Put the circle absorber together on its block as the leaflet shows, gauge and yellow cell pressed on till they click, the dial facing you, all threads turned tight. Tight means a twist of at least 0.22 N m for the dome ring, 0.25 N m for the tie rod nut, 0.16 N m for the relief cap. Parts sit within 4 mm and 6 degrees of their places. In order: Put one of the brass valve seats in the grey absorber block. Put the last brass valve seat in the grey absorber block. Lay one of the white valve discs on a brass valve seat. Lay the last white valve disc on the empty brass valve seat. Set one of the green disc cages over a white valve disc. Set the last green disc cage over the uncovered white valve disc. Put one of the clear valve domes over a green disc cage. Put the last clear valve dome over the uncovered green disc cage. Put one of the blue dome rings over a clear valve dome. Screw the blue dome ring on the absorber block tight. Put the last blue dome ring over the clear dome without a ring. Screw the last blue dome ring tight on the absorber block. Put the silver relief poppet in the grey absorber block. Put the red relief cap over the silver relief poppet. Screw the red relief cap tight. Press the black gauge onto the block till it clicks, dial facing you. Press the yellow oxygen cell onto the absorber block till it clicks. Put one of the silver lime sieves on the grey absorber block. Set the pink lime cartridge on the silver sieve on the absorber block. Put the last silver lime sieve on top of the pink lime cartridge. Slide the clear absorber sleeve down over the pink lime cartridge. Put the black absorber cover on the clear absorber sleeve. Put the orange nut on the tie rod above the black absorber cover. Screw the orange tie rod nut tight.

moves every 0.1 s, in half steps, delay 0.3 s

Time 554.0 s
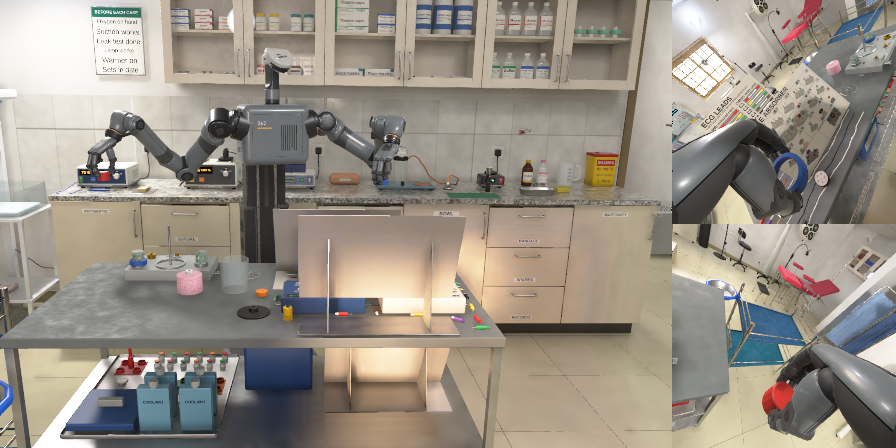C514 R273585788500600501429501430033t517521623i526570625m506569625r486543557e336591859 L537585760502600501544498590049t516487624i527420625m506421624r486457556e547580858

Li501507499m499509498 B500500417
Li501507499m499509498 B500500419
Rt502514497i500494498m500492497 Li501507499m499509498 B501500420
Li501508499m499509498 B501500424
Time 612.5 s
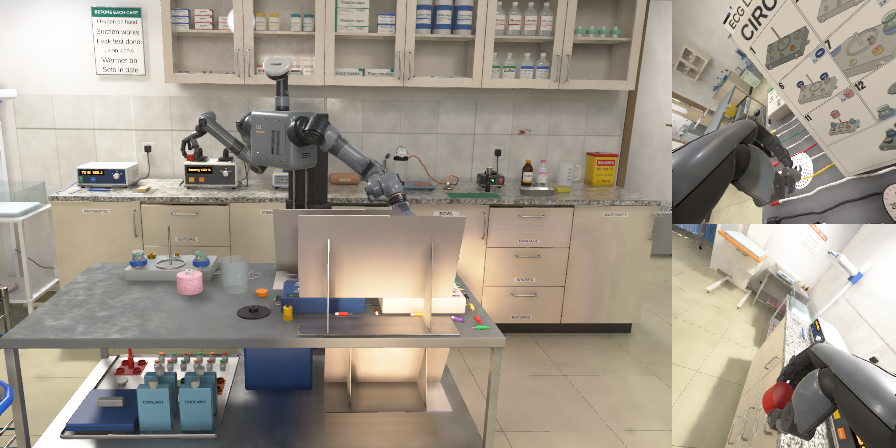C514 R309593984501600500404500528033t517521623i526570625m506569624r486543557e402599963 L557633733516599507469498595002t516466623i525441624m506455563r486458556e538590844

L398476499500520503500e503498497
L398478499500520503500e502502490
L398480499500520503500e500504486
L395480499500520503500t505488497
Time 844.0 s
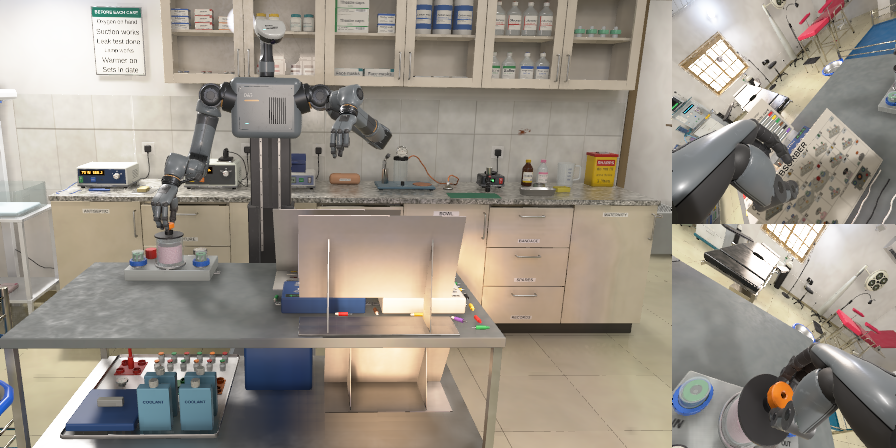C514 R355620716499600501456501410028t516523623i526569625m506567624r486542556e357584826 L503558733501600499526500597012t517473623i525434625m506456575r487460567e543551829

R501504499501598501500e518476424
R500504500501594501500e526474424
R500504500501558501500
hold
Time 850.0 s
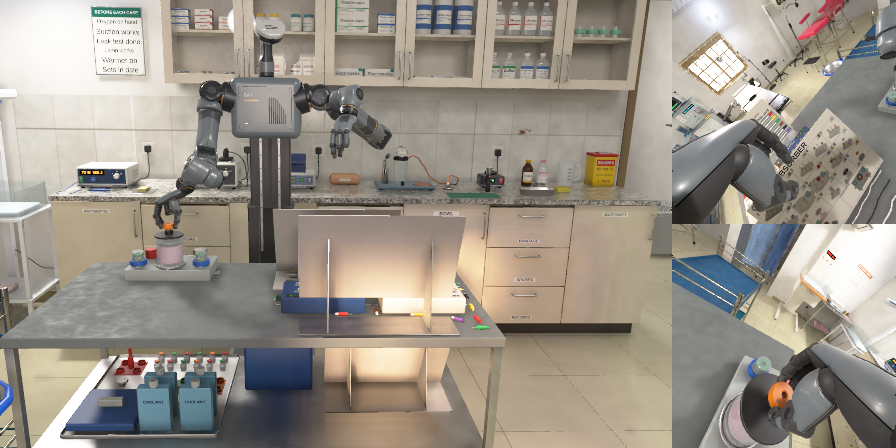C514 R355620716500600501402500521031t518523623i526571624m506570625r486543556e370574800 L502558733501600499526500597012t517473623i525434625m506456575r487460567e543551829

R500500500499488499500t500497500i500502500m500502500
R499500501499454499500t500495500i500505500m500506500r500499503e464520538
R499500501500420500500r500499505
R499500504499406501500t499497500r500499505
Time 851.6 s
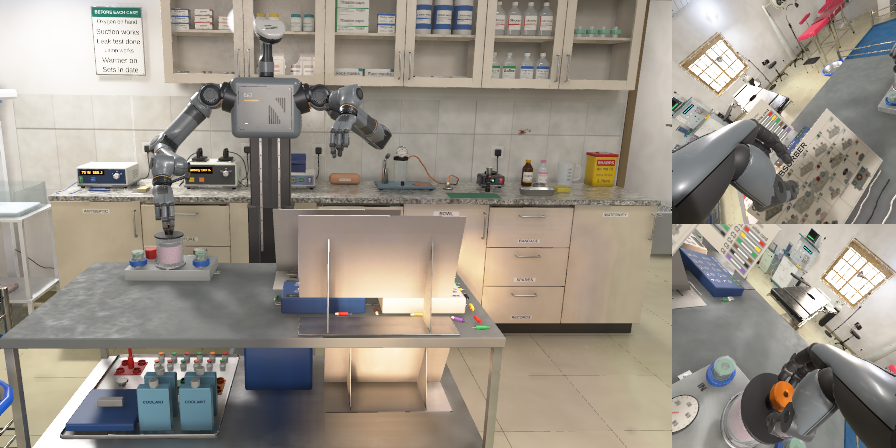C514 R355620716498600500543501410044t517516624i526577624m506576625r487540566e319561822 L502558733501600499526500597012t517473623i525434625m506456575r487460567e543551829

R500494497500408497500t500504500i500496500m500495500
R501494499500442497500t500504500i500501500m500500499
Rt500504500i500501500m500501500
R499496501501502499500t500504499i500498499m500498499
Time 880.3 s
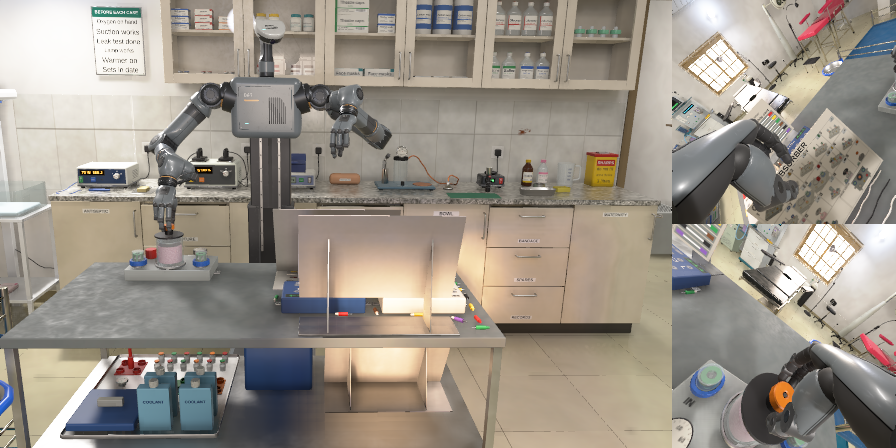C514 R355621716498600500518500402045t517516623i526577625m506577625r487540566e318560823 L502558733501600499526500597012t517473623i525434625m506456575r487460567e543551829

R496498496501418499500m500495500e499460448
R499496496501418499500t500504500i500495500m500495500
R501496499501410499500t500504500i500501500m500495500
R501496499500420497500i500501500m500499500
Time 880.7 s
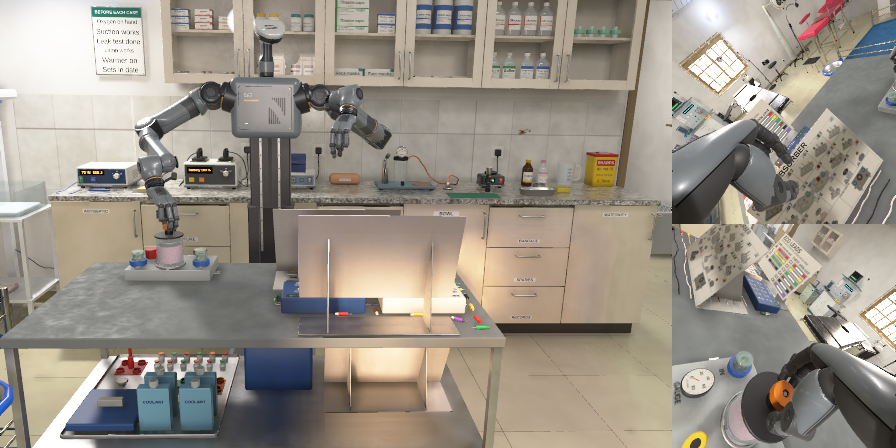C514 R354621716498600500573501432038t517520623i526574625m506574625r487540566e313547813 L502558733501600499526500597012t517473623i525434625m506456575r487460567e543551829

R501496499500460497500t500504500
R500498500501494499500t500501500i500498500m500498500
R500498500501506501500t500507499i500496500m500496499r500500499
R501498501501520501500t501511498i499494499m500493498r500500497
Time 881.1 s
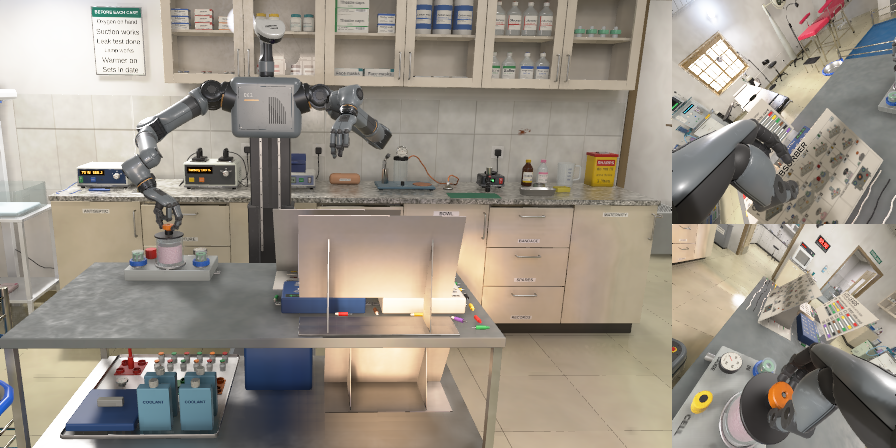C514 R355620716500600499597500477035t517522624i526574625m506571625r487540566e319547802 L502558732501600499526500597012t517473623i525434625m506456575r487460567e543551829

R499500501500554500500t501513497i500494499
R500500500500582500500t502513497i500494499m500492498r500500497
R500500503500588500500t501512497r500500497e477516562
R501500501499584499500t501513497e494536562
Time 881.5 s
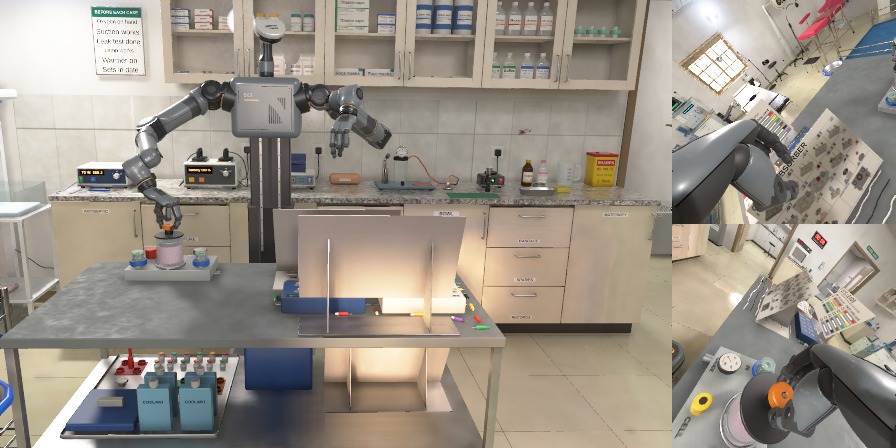C514 R355620716499600500594501465031t517524624i526571624m506570625r487540564e318547803 L502558733501600499526500597012t517473623i525434625m506456575r487460567e543551829

R501498499499584499500r500500497
R501498499500584500500
R501498499499588501500r500501497
R501500499499592501500
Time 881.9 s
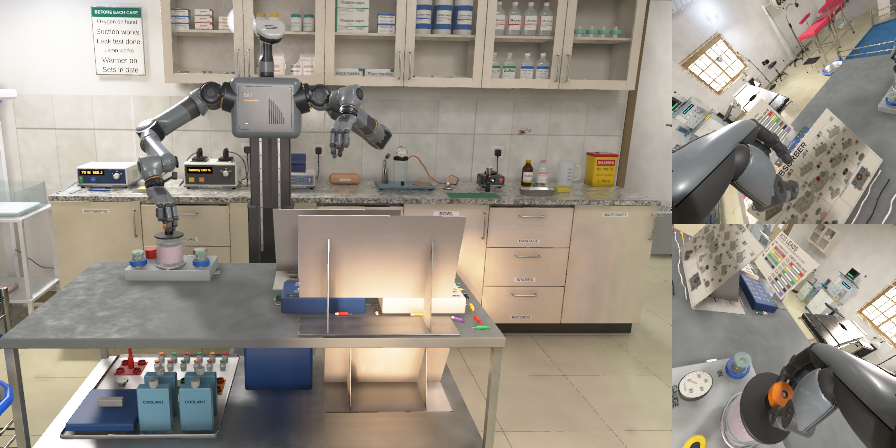C514 R355620716500600501546501411030t517524623i526571625m506570625r487540561e314553819 L502558733501600499526500597012t517473623i525434625m506456575r487460567e543551829

R501498499500594500500
R499498499500594500500r500501499
R499500499500594503500
R499498499501594501500
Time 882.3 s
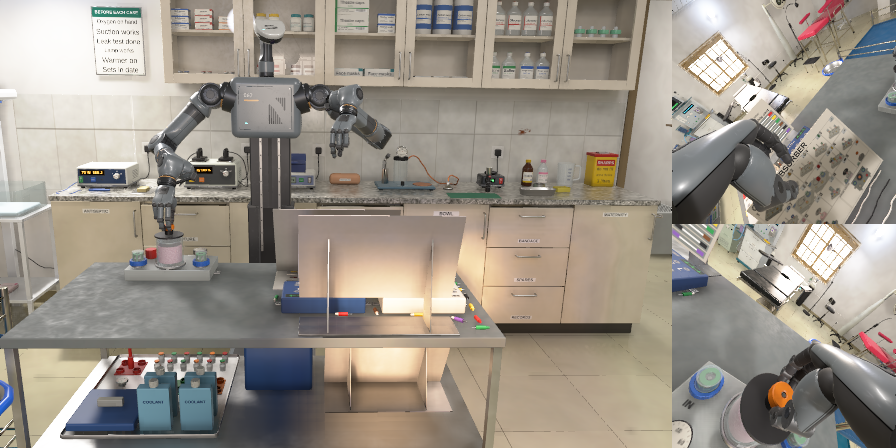C514 R355621716500600500489500401030t516524623i526570625m506570625r487541558e322565824 L502558733501600499526500597012t517473623i525434625m506456575r487460567e543551829

R499498499501594501500
R499500499501590501500
R500498500501558501500
R500498500503522503500e516496479
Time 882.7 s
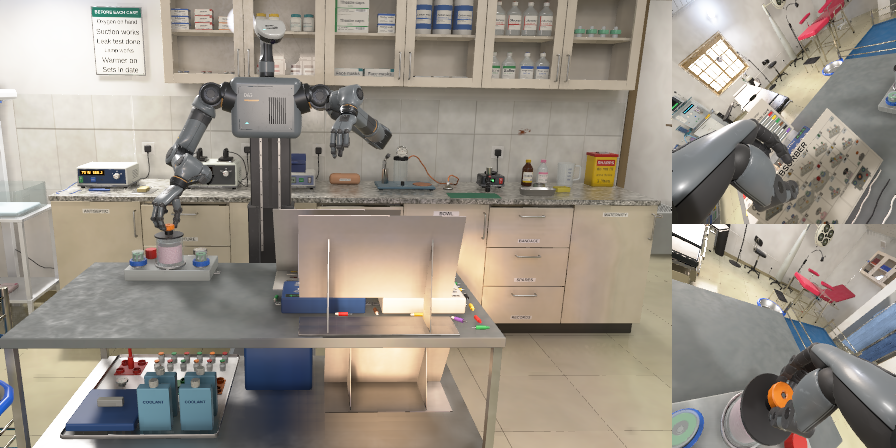C514 R355620716500600499421500438030t516523623i526570625m506569625r487542557e344577817 L503558733501600499526500597012t517473623i525434625m506456575r487460567e543551829

Rt503512497i500497499r500501499
R500498503501502499500t504513497i500496499m500492497
hold
Rt503516497i500494499m500491497
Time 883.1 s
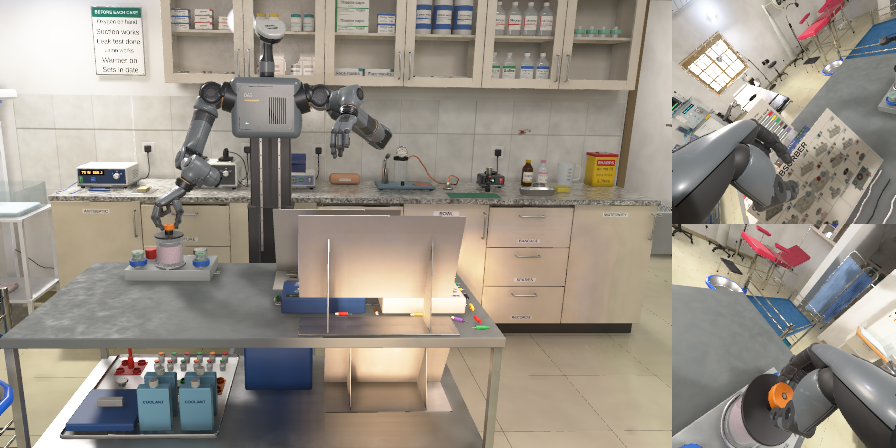C514 R355620716499600500408499461030t516524623i526569624m506569625r486542557e350577812 L502558732501600499526500597012t517473623i525434625m506456575r487460567e543551829

R500498500501508501500t503525492i499490497m500487495r500499501
R499498501500516500500t504530490i499487497m500484494
R499498501500522500500t504531489i499486496m500483493
R499498501500522500500r500501500
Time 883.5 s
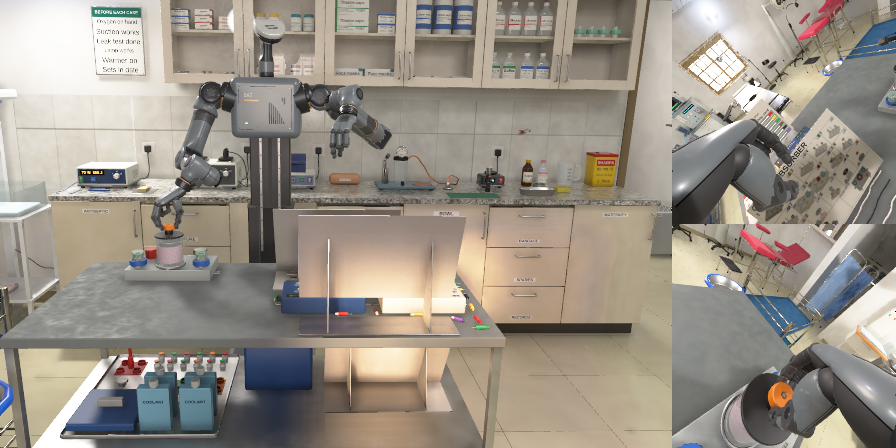C514 R355621716500600500407500463029t517524623i526569624m506569625r486543556e351577811 L502558732501600499526500597012t517473623i525434625m506456575r487460567e543551829

R499498501500522500500r500501499
R499498501500520500500
R499498501500514500500
hold
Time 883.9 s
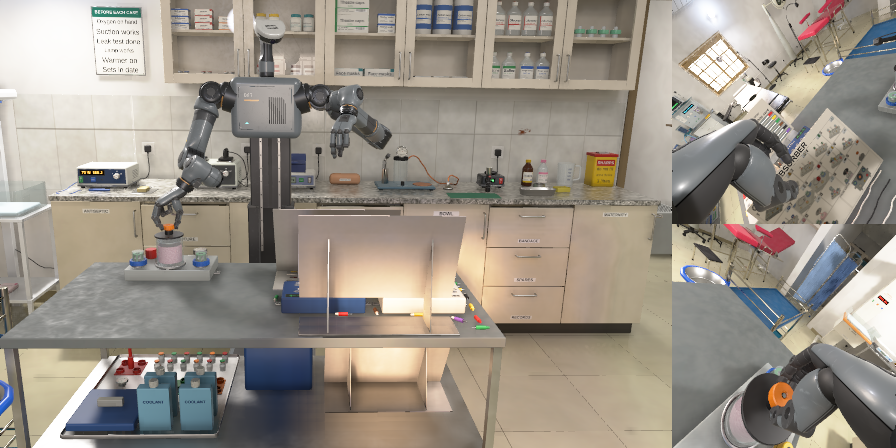C514 R355621716500600500403500477028t517525623i526569624m506569625r486543557e354577809 L503558732501600499526500597012t517473623i525434625m506456575r487460567e543551829

hold
Rt504525492i499489497m500486495
Rt501510498i500496499m500495498
Rt500499500i500501500m500501500
Rt500499500i500501500m500501500
Rt500499500i500502500m500502500
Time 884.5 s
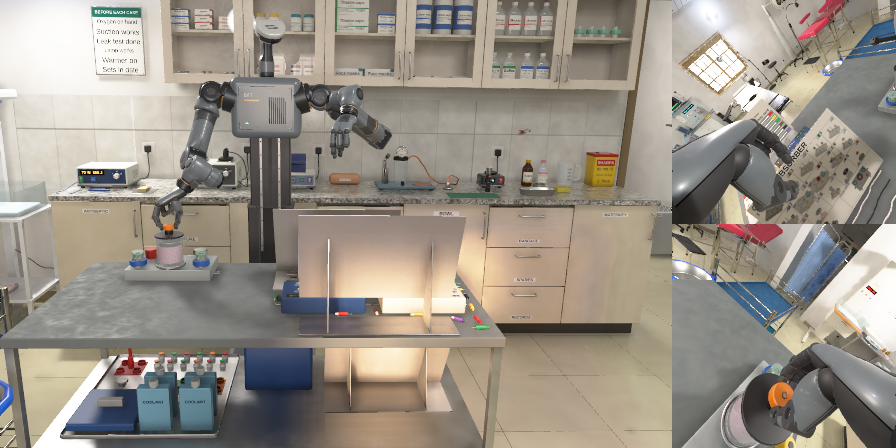C514 R355620716500600500401500485031t516522624i526570624m506570625r486543556e357577807 L502558732501600499526500597012t517473623i525434625m506456575r487460567e543551829

Rt500499500i500502500m500502500
Rt500495500i500505500m500505500r500499501
Rt500493500i501507501m500506500r500499505
Ri500504501r500497506
Rt501498500i500501500r500498507
R501500501500496500500r500499505
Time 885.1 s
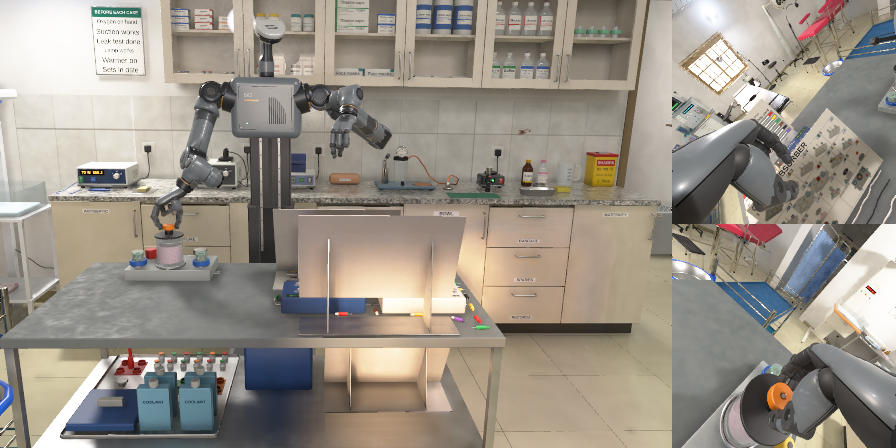C514 R355620716500600500401500485041t516518624i526575625m506575625r487542558e357577807 L502558733501600499526500597012t517473623i525434625m506456575r487460567e543551829

R500500500500464500500t500501500r500500504
R500500500500428500500t500501500i500501500
R499500504500412500500e419496557
R499500504500406500500
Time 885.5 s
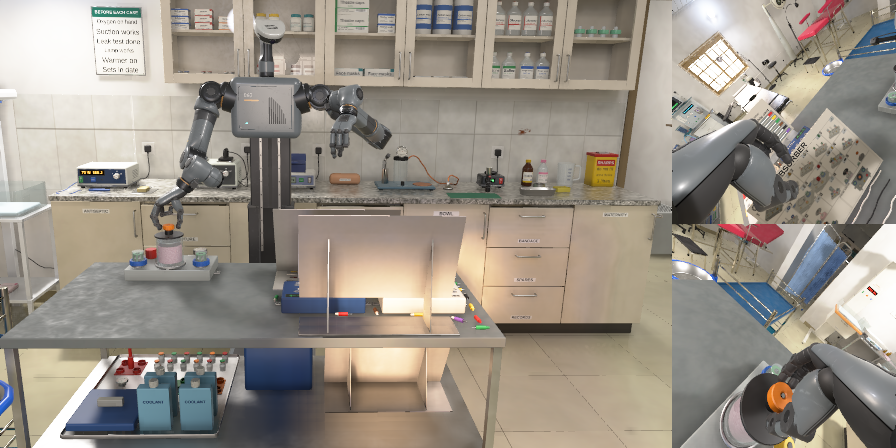C514 R355620716500600500404500473045t517516624i526576625m506577625r487540565e354577809 L503558732501600499526500597012t517473623i525434625m506456575r487460567e543551829

R497500503500406500500
R499500501499406499500
R500500500499406499500e416454529
R500500500499406499500
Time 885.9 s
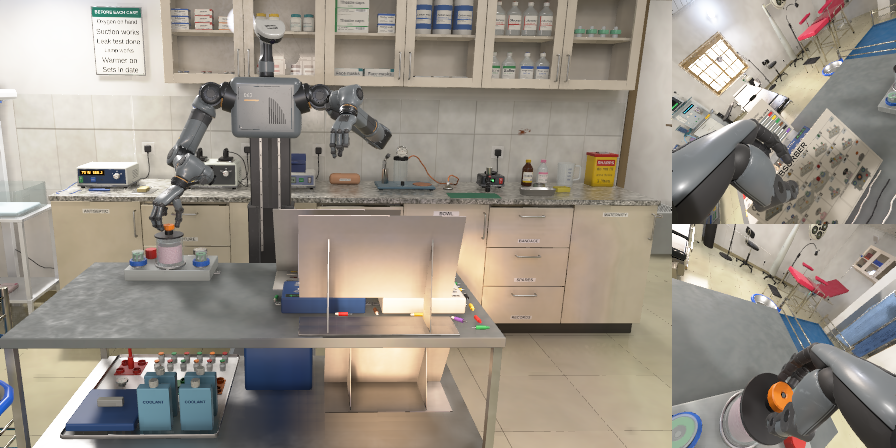C514 R355621716499600501442500418045t517516624i526577625m506577625r487540566e337575821 L502557733501600499526500597012t517473623i525434625m506456575r487460567e543551829

R497498500499408499500
R497498500499412499500
R497496497499444499500
R499496499500478497500
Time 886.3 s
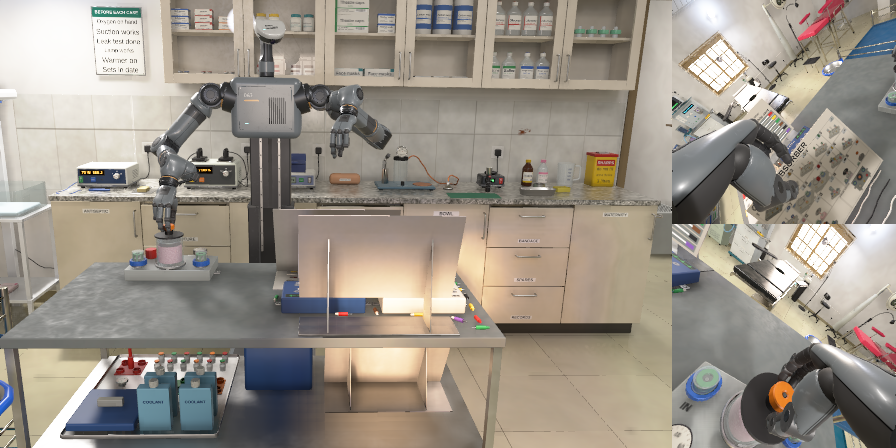C514 R355621716498600500510500401045t517516624i526577625m506577625r487540566e320563824 L502558733501600499526500597012t517473623i525434625m506456575r487460567e543551829

hold
Rt500502500i500498500m500497500
Rt500505500i500495500m500494500
R497500500t500505500
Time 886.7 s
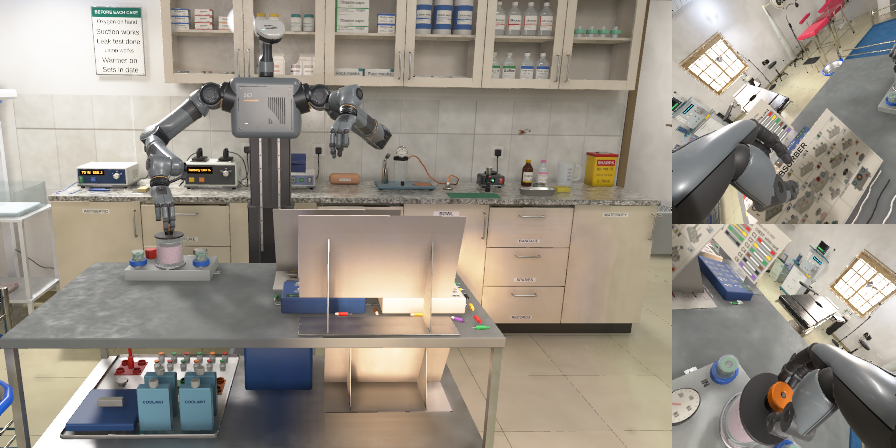C514 R355620716500600500535500406045t517516624i526577625m506577625r487540566e315556821 L502558732501600499526500597012t517473623i525434625m506456575r487460567e543551829

Rt500505500i500495500m500494500
Rt500504500i500495500m500494500
Rt500504500i500495500m500494500
Rt500504499i500498499m500498499
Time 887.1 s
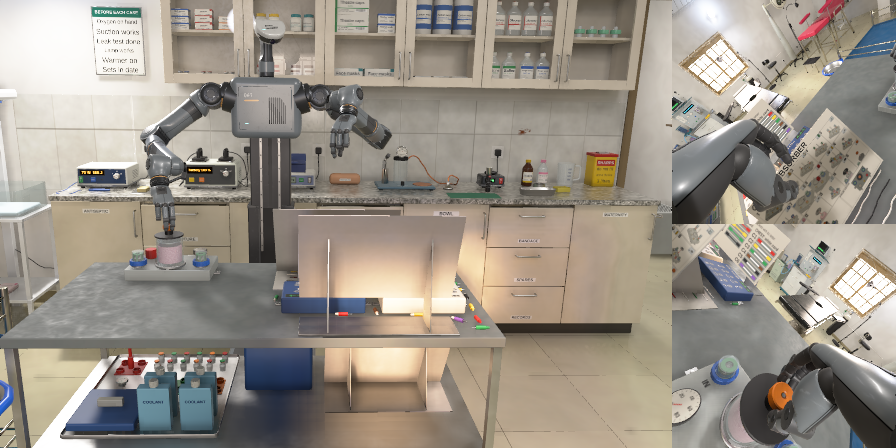C514 R355620716500600500535500406034t517521624i526572625m506571625r487540566e315556821 L502558733501600499526500597012t517473623i525434625m506456575r487460567e543551829

Rt501516496i499493498m500493497r500500498
Rt503527492i499488497m500488495r500500497
Rt503530490i499485496m500485494
R500500500500502500500t504530490i499484496m500484494r500500497
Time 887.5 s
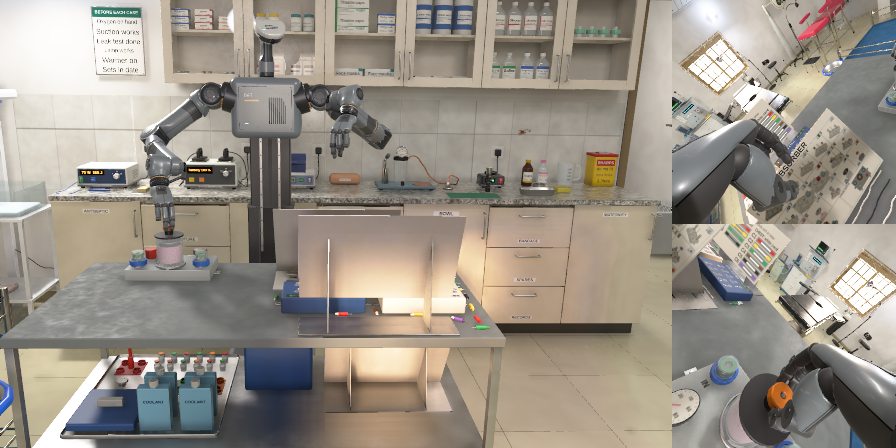C514 R355620716500600500535500406030t517523623i526570624m506569625r487540566e315556821 L503558733501600499526500597012t517473623i525434625m506456575r487460567e543551829

R501500501500508500500i499483496r500500497
R501500501500516500500
R500500500500522500500r500500497
R500500500500522500500
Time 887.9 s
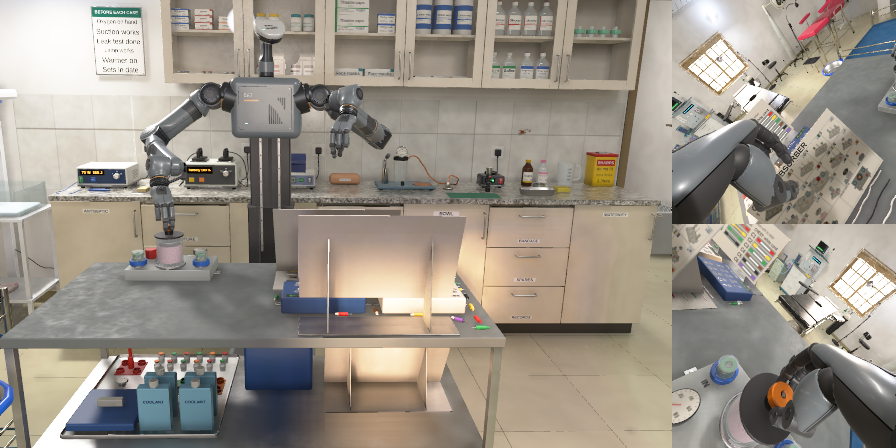C514 R355620716500600500533500406028t516525623i526569625m506568625r487540562e316557821 L502558733501600499526500597012t517473623i525434625m506456575r487460567e543551829

R500500500500522500500
R500500500500520500500t507530490r500501498
R500500500500514500500
hold
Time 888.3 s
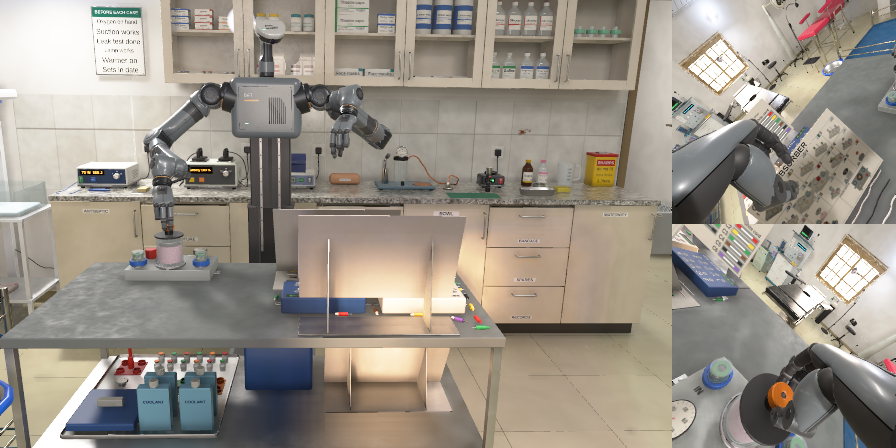C514 R355620716500600500517500401028t514524623i526569625m506568625r487540559e319561823 L502558733501600499526500597012t517473623i525434625m506456575r487460567e543551829

Rr500501499
hold
hold
hold
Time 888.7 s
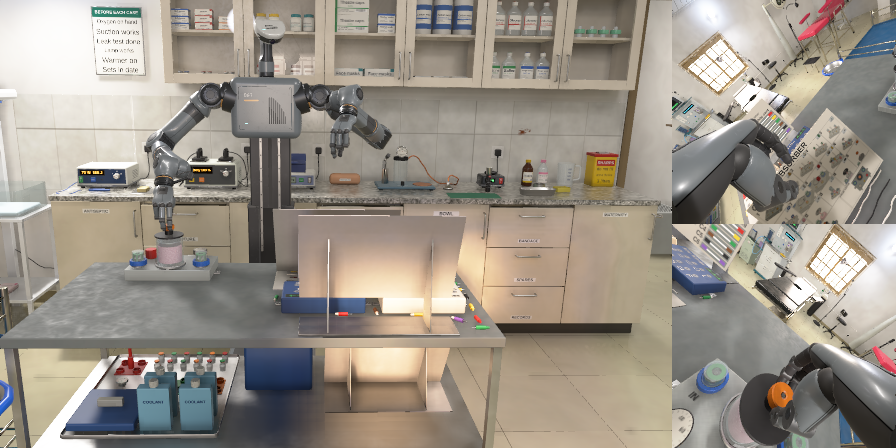C514 R355620716500600500512500401028t515524623i526569625m506568625r487542557e320562824 L502558733501600499526500597012t517473623i525434625m506456575r487460567e543551829

R500500503
R500502503
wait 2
R500502503501510501500t508530490i499484495r500501499
R500502503501520501500
R501502501500522500500
R501502501500522500500
R500502503500522500500
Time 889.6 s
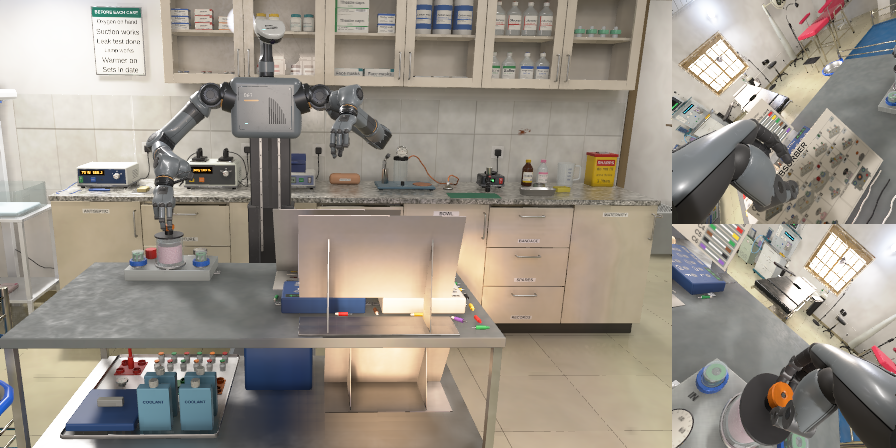C514 R355620716500600500507500400028t516524623i526569625m506568625r486543556e321564824 L502558732501600499526500597012t517473623i525434625m506456575r487460567e543551829

R500502503500522500500
hold
R501502501501506501500
hold
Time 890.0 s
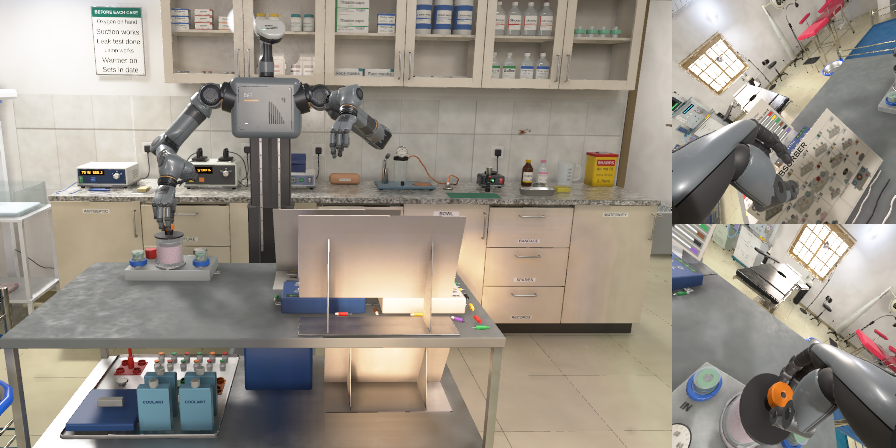C514 R355620716500600500493500400028t516524623i526569625m506568625r486543556e324567825 L502558733501600499526500597012t517473623i525434625m506456575r487460567e543551829

hold
R500502503500510500500
R500502503500520500500
R500502503500524500500
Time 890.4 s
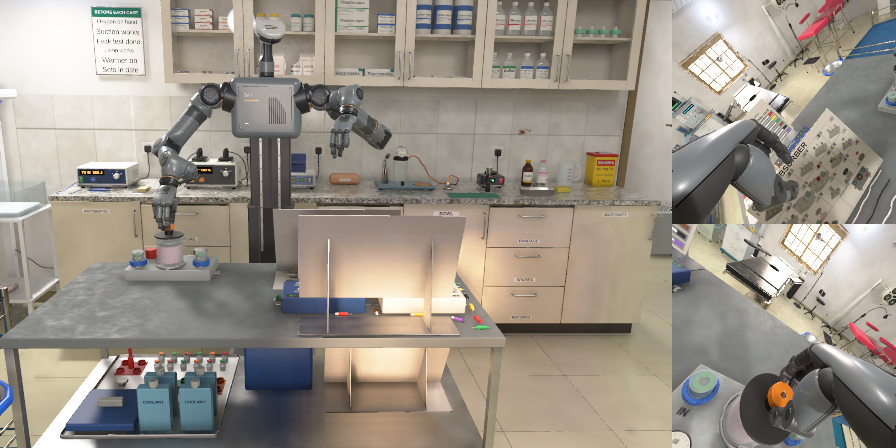C514 R355621716499600500487500401028t516524623i526569625m506568625r486543556e325568824 L502558733501600499526500597012t517473623i525434625m506456575r487460567e543551829

R500502503500524500500
R500502503500522500500t509531489
R500502503500522500500e513506493
hold
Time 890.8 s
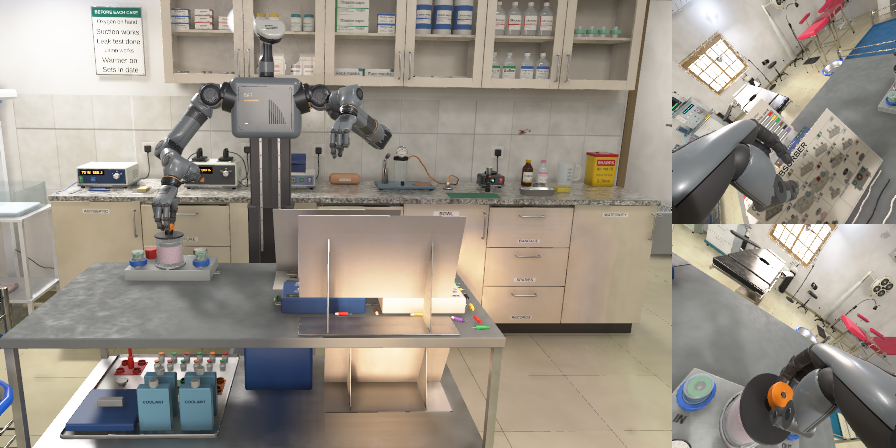C514 R355621716499600500477500403028t515524623i526569625m506568625r486543556e328570825 L502558732501600499526500597012t517473623i525434625m506456575r487460567e543551829

hold
R500502503501504499500
hold
R499502501500504500500
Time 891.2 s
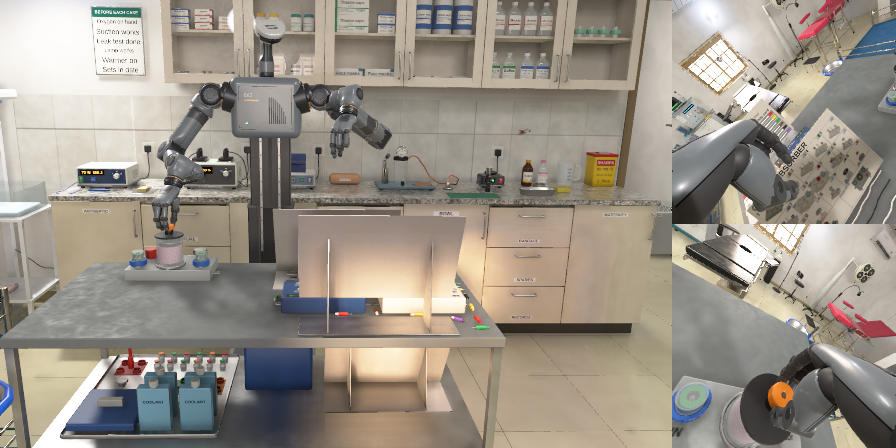C514 R355621716499600499465499406028t515524623i526569625m506569625r486543556e330571824 L502558732501600499526500597012t517473623i525434625m506456575r487460567e543551829

R500502503501512501500
R500502503501520501500
R499502501500524500500
R499502501500524500500
